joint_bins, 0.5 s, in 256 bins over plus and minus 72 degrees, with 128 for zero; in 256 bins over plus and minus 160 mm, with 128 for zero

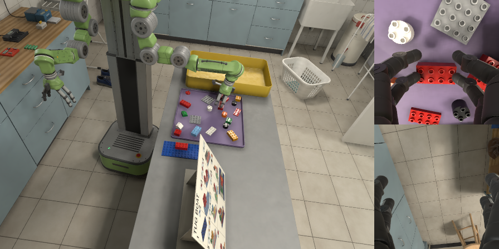R joints -5 -36 93 61 107 163 22, 427 -167 107, 0 0 -100, 0 100 0, 126, tips 18 -74 147, 18 74 147, -18 74 147, -18 -74 147. L joints 91 11 72 12 49 -134 -42, 75 662 40, 0 -18 -98, -100 1 0, 40, tips 18 28 146, 18 -28 146, -18 -32 147, -18 32 147. Torso joints 740. Base. Camera 1300 673 1044, -69 -11 -71, -24 97 8

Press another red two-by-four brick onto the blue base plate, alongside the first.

128 128 128 128 128 128 128 255 128 128 128 128 128 128 128 128 128 128 128 128 117 120 146 124 135 117 130 83 128 128 128 128 128 128 128 130 128 128 124 128 128 128 128 128
